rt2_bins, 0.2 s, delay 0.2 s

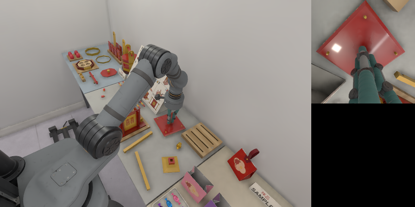R 617 158 791, 0 0 -100, -18 -98 0, 14. Base. Camera 165 -252 1505, 45 56 -70, 80 -59 5

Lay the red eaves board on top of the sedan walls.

0 128 128 143 128 128 128 241 128 128 128
